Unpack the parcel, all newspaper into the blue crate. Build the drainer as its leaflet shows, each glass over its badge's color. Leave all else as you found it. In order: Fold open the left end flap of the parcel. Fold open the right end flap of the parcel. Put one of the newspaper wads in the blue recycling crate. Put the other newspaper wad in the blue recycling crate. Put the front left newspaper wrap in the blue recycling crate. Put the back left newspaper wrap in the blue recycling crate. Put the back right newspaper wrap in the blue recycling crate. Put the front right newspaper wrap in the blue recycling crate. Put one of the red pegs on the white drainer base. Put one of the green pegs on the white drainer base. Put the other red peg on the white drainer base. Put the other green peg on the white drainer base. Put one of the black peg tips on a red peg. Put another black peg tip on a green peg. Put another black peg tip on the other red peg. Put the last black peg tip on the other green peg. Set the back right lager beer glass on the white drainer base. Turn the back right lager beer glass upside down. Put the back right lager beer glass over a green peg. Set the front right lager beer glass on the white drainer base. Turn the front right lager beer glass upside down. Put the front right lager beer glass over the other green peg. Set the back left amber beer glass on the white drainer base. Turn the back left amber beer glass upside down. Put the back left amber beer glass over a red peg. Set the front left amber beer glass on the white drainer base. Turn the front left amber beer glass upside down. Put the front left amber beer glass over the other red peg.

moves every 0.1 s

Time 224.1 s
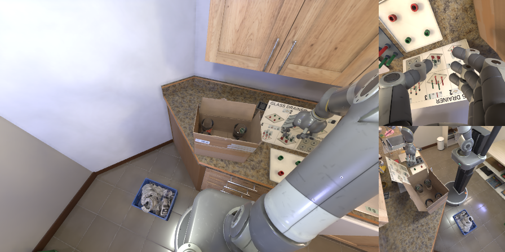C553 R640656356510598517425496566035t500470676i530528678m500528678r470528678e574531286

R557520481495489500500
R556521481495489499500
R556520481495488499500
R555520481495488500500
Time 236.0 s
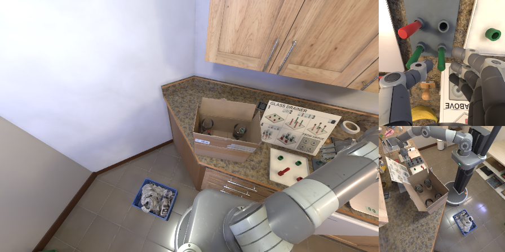C553 R716707345503599509405500532034t500471676i530527678m500528678r470527678e632603295

R500503500
hold
Rt500504500i500497500m500495499r500496500
Rt500511500i500489500m500489499r500489500
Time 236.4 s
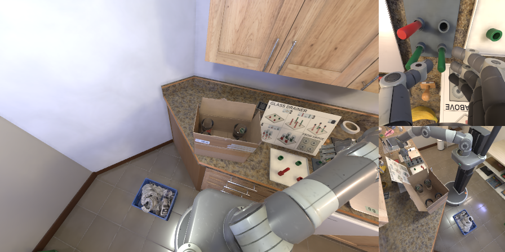C553 R716707345504599510405500532030t500472676i530526678m500526678r470526678e632603295

Rt500502500i500499500m500498500r500499500
Rt500502500i500498500m500498500r500498500
Rt500502500i500499500m500499500r500499500
hold
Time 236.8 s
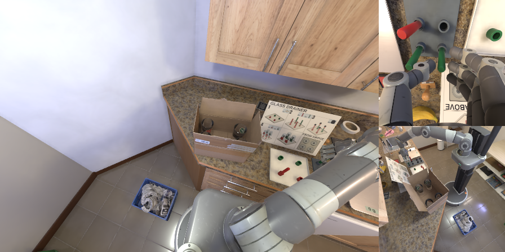C553 R716706345504599510405500532021t500477676i530522678m500521678r470521678e632603295

Rm500497500
Rt500504500i500495500m500496500r500496500
Rt500502500i500499500m500499500r500499500
Rt500502500i500497500m500497500r500497500
Rt500502500i500499500m500499500r500499500
hold
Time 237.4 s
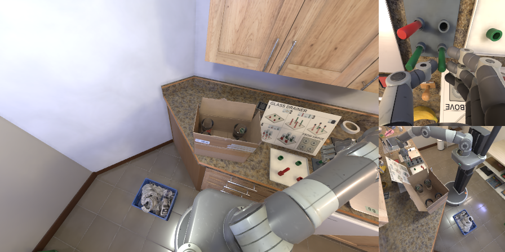C553 R716706345504599510405500532014t500480676i530518678m500518678r470518678e632603295

Rt500503499m500498499r500499499
Ri500499499
Ri500499500r500499500
hold
hold
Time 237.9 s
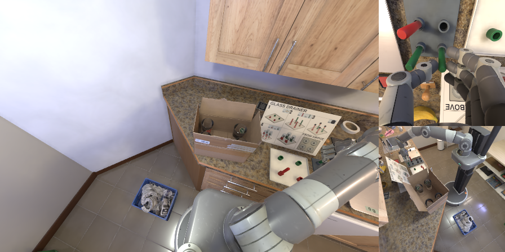C553 R716707345504599510405500532013t500481675i530517678m500518678r470517678e632603295

R500486500
R498473501
R487471502
R474480505
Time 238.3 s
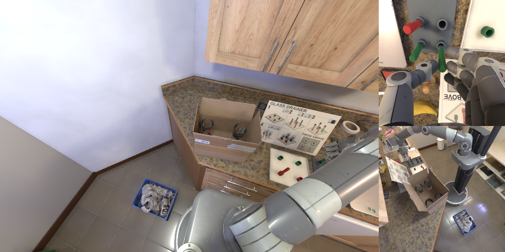C553 R714698346504599510405500532013t500481675i530517678m500518678r470516678e630594295

R462489509
R455497510e478460508
R452500510
R453500510
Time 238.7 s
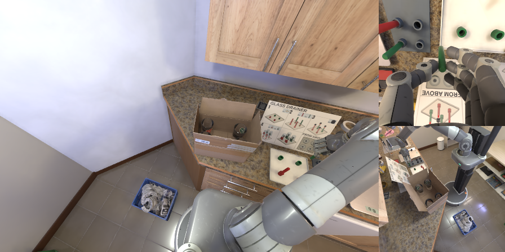C553 R696695350504599510405501532013t500481675i530517678m500518678r470516678e621576297

R453500511
R453500511
R453500510
R452500510
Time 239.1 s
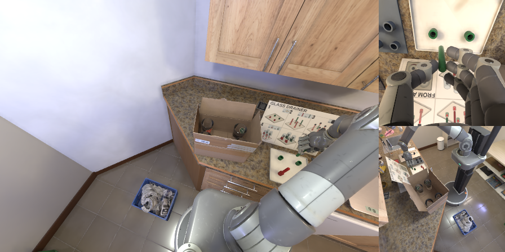C553 R675695354504599510405501532013t500481675i530517678m500518678r470516678e612564300

R452501510
R456501510
R473500506
hold
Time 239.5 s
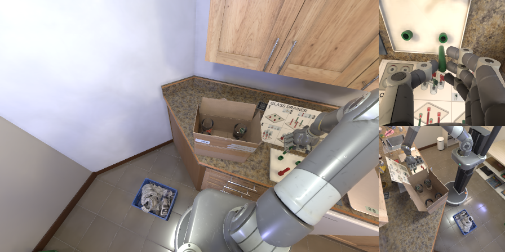C553 R657696358504599510405501532013t500481675i530517678m500518678r470516678e604558302

hold
hold
hold
hold
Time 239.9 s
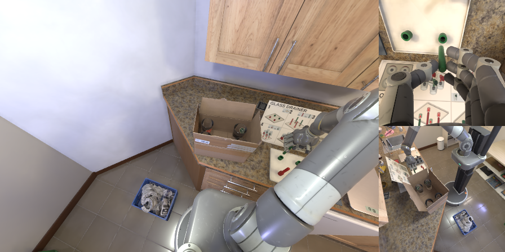C553 R657696358504599510405500532013t500481675i530517678m500518678r470516678e604558302

R496506492
R493512486
R495513490
R498512497
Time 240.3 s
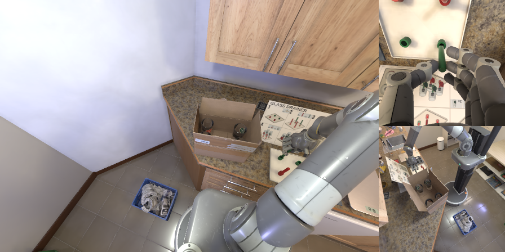C553 R655700354504599510405500532013t500481675i530517678m500518678r470516678e604558302

R499513500
R500514500
R500513500
R500512500
